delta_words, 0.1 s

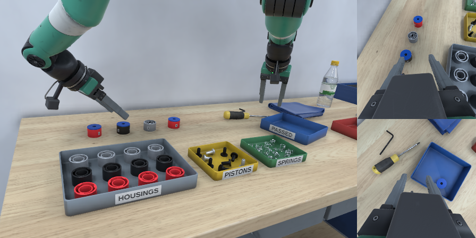R 325 223 848, 19 89 43, 91 1 -42, 47. L -152 241 686, 52 69 50, 69 0 -72, 60. Base. Camera 328, 3 34 94, 100 -7 0

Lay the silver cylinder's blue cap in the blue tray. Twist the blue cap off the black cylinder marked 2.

R left 67 up 1 away 22 tipaway 1 ccw 11 tipleft 1 L right 0 B500500500
